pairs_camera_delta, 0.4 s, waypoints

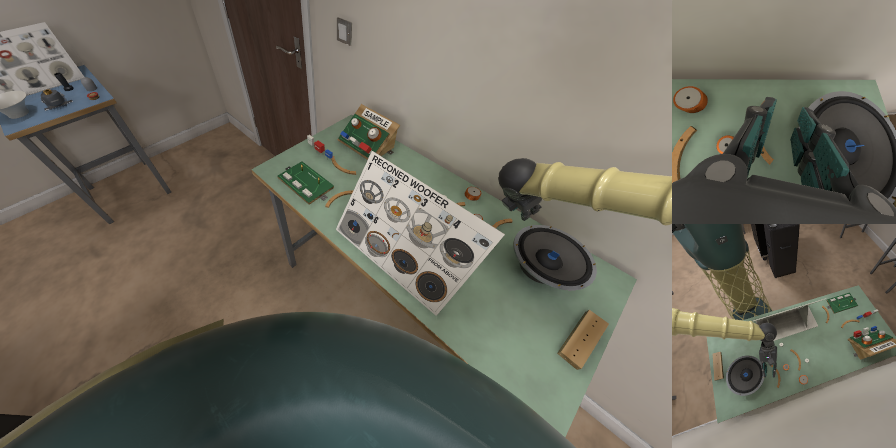R 575 -49 858, 57 28 77, 40 73 -56, 32. Base. Camera 807, 0 -60 -80

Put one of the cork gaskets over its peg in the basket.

position x=-11 y=-2 z=+47 rotation rx=+1.0 ry=-9.6 rz=-14.0 | base forward=+0 left=+0 turn_left=+0.0
